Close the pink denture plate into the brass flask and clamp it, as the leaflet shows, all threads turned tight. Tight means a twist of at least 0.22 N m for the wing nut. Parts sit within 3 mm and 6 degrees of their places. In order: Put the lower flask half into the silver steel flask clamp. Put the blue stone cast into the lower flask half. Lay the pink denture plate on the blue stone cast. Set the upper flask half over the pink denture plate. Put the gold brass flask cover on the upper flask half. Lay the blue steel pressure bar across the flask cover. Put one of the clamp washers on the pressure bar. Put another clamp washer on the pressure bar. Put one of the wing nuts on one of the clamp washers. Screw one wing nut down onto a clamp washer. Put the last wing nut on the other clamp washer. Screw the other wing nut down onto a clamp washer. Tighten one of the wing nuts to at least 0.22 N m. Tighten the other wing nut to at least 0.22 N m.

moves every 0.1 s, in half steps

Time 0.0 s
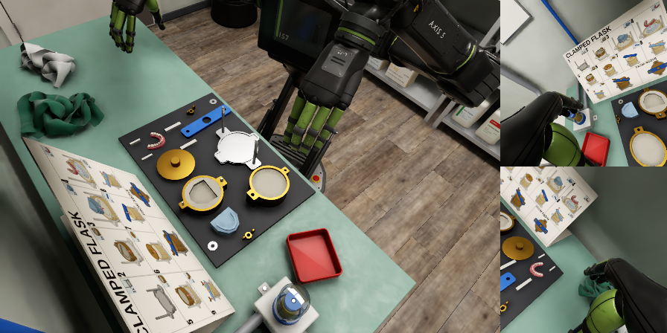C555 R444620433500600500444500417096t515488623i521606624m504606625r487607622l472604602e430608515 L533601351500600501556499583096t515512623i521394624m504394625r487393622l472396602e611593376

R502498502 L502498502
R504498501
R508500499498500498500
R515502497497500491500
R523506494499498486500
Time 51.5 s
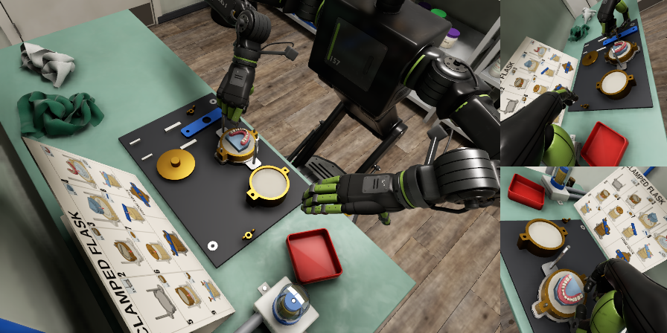C555 R504654400500600500468500405010t518529606i518565608m507544574r490540566l479539559e476608492 L556636326500600500595500470096t515529614i521378614m504378615r488377612l471381590e645618331

hold
hold
hold
hold
R490492512500492500500t498489501i498512500 L489506514
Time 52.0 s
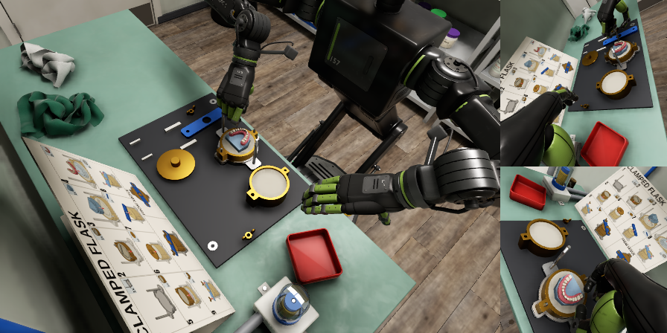C555 R504653401500600500469500405010t518529606i517565608m507544574r490540566l479539559e476608492 L556636326500600500595500470096t515529614i521378614m504378615r488377612l471381590e645618331

R478486522500484500500t497488501i498513500 L479514529
R461478536500476500500 L463524548e482498497
R451472548500470500500t499495500 L453532561
R441468557500462500500t500498500i500501500 L445538569
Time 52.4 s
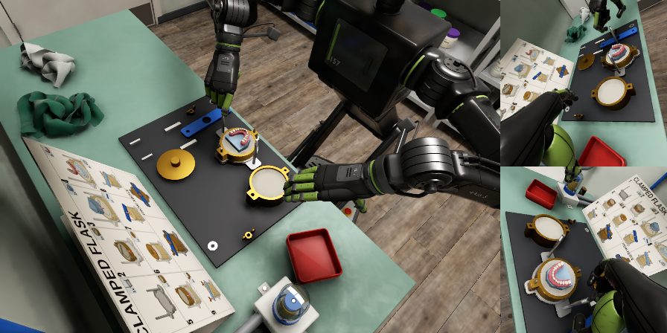C555 R495649409499600501488500401029t515517607i516578608m507544574r490540566l479539559e477610504 L547643337500600500595499470096t515529614i521378614m504378615r488377612l471381590e641618330

R435466559500456498500e512510569 L442542573
R432468563500454498500t501500500e514506559 L440544575
R432468563500454500500e511508541 L440544575
R432468561500454500500 L445542569
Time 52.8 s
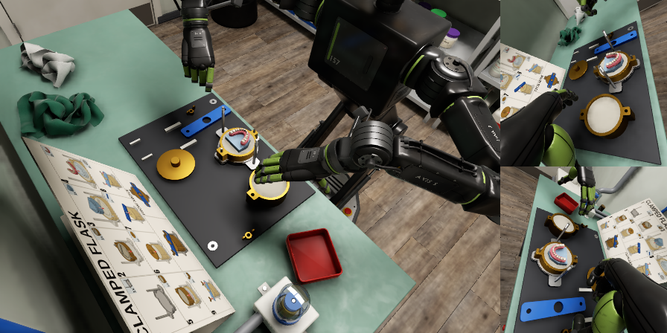C555 R479642422500600500521500402029t516516607i516578608m507544574r490540566l479539559e479612516 L534653353501600500595499470096t515529614i521378614m504378615r488377612l471381590e629620328

R434466561500456500500 L453536559
R439470556500460502500 L468532541
R451474546500464502500 L486526524
R465480534502472500500 L496512509
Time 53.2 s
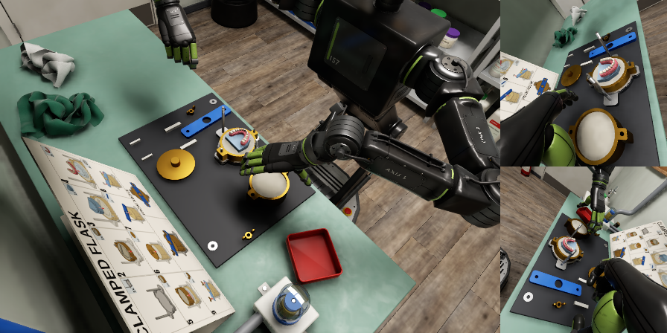C555 R467636434500600499548499412029t516516607i516578608m507544574r490540566l479539559e480613518 L527659361501600500595499470096t515529614i521378614m504378615r488377612l471381590e621623328

R478486522502482500500
R490492510
R497496504500496500500
hold
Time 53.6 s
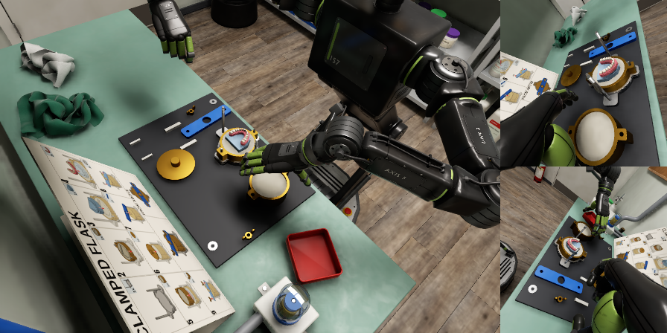C555 R464635436500600499553499416029t516516607i516578608m507544574r490540566l479539559e479613516 L527659361500600500595500470096t515529614i521378614m504378615r488377612l471381590e620623329

hold
hold
hold
R506498499
R507498497
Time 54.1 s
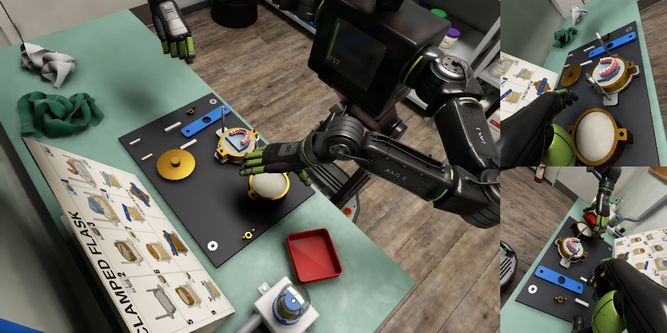C555 R464635436500600500553500416029t516516607i516578608m507544574r490540566l479539559e479613516 L527659361500600500595500470096t515529614i521378614m504378615r488377612l471381590e620623329

hold
hold
hold
L504512501
L504526499
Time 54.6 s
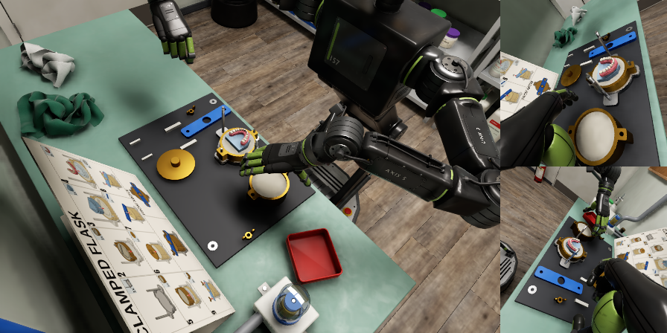C555 R464635435500600500553500415029t516516607i516578608m507544574r490540566l479539559e479613516 L527660361500600500595500470096t515529614i521378614m504378615r488377612l471381590e621623329

L504532499
L504532499
L504528501
L502522500
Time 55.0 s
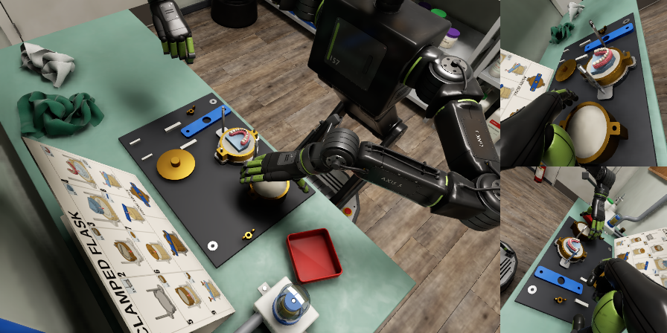C555 R465635435500600500553500415029t516516607i516578608m507544574r490540566l479539559e479613516 L528667360500600500595499470096t515529614i521378614m504378615r488377612l471381590e622627329

L502514500
L502508502
L502504502
L502500500
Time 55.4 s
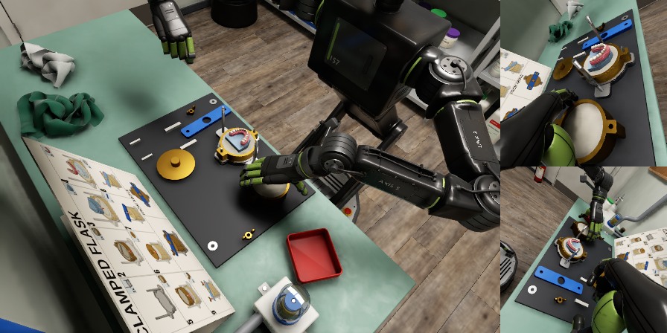C555 R465635435500600500553500415029t516516607i516578608m507544574r490540566l479539559e479613516 L528670360500600500595500470096t515529614i521378614m504378615r488377612l471381590e622628329

hold
Lt500496502i500507505m500506504r500507505l501504504
Lt500488507i500514509m500512508r500513508l501510508
Li500514509m500512508r500513508l501510508
Li500507504m500512506r500513506l500511508
